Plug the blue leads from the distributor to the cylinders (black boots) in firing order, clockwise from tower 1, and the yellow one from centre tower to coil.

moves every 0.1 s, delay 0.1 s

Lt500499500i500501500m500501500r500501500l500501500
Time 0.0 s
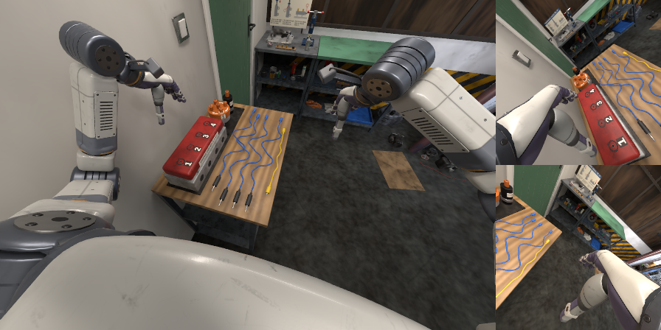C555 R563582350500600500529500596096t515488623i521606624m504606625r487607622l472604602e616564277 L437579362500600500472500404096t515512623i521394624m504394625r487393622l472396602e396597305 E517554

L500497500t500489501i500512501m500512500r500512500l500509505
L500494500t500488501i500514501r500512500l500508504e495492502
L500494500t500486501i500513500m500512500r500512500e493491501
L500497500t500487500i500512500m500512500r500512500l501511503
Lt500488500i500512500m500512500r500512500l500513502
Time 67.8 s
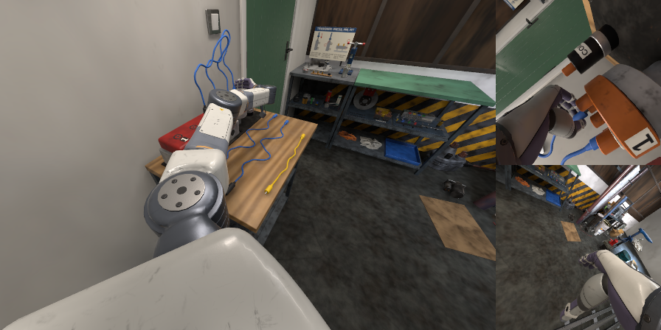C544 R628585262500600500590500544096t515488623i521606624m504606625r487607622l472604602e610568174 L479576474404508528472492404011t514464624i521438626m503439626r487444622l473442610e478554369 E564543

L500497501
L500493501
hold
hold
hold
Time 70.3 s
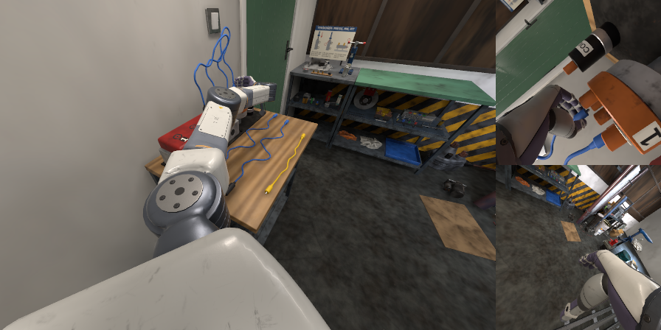C544 R628585262500600500590500544096t515488623i521606624m504606625r487607622l472604602e610567173 L479574474404507528472490405011t515464624i521438626m504439626r487444622l473442610e478552368 E564543

hold
L500501500
L500504499501500502500
L501508499501500503500
L501508500
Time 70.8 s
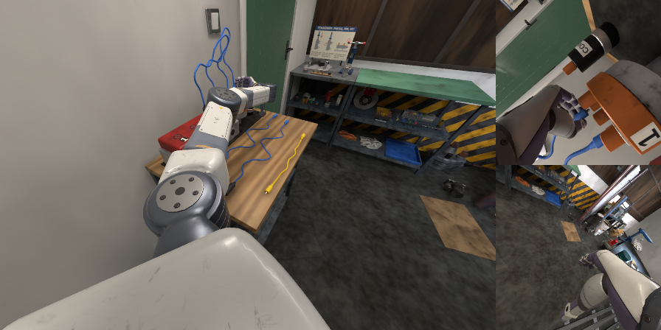C544 R628585262500600500590500544096t515488623i521606624m504606625r487607622l472604602e610567173 L480575474404504528472490404011t515464624i521438626m504439626r487444622l473442610e479553368 E564543

L499505502
L499506501500500498500
L500508500
L500508500
hold
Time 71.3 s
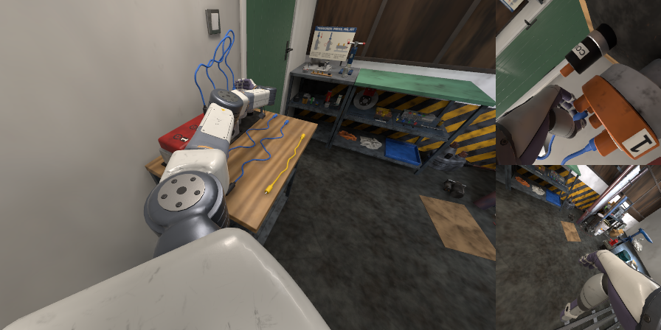C544 R628585262500600500590500544096t515488623i521606624m504606625r487607622l472604602e610567174 L479577475404505528472492404011t515464624i521437626m503439625r487444622l473442610e479554369 E564543

L501506501
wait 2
Lt505463481i499522491m501511495r501505498l500501500
L501507501500500499500t507455472i499528487m501514493r501506498
L501509501502500498500t507454471m501515493
L501511501503500496500i499529487
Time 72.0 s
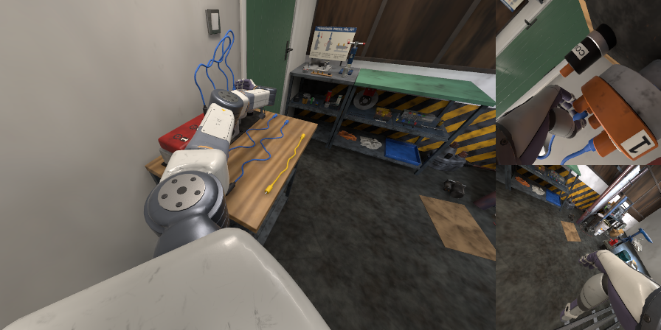C544 R628585262500600500590500544096t515488623i521606624m504606625r487607622l472604602e610567174 L479577475404505527472493404010t515464624i519438626m503439625r488444622l473443610e479555369 E564543

L501511502t508454470r501506497
L501510503500500498500
hold
hold
hold
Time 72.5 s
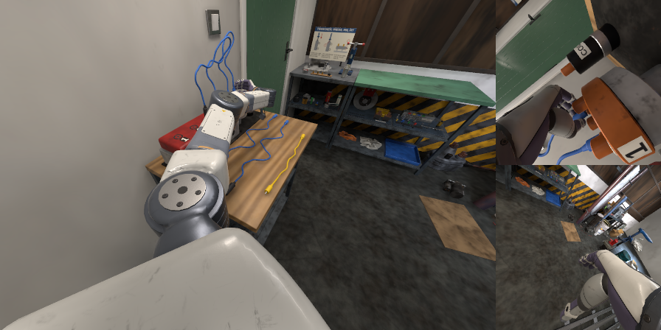C544 R628585262500600500590500544096t515488623i521606624m504606625r487607622l472604602e610568174 L479577475404506527473497404010t514463624i521437626m503439625r488444622l473443610e479555369 E564543

hold
L502515503502501496500
L503518504505501494500
L503518504503500495500
L503515503500500497500
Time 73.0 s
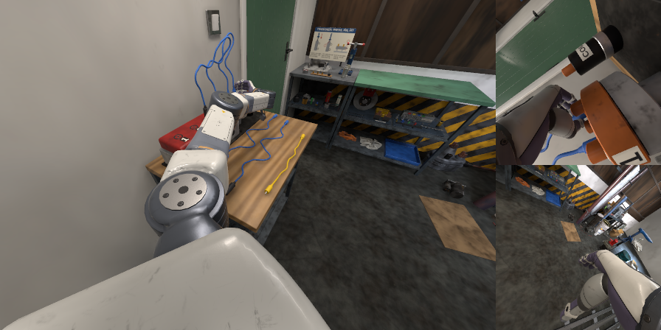C543 R628585262500600501590500544096t515488623i521606624m504606625r487607622l472604602e610568175 L479579475404509528472504404010t512463624i521438626m503438626r487441622l473443610e480556369 E564543

Lt510454471m502517493r501508497l499501500
hold
L502513503
L503509503495501502500
L502504502492500505500
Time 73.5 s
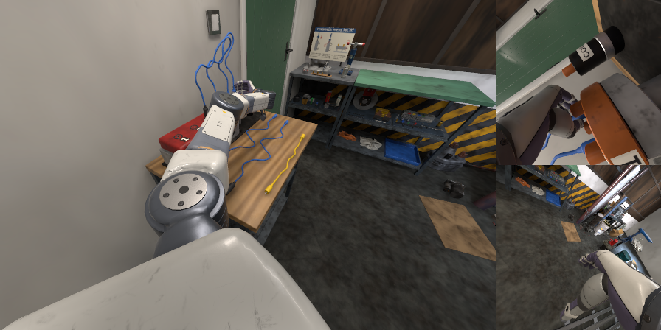C543 R628585262500600500590500544096t515488623i521606624m504606625r487607622l472604602e610568174 L479579475404509528472503404010t511463624i521438626m503437626r487441622l472444610e479556369 E564543

L502500501491500506500
L502497500493500506500
L502497500495501504500
hold
Lt508453470i498530486m501516492
